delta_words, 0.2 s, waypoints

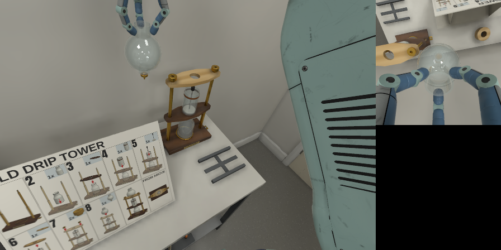R -90 177 487, -1 100 -1, -98 -1 17, 37, tips 0 -26 146, 24 14 147, -22 13 146. Base. Camera 657, 9 72 68, 99 -13 0

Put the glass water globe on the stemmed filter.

R right 48 up 23 away 21 ccw 4 close 14t500519492i475484487m522488489 B500500500
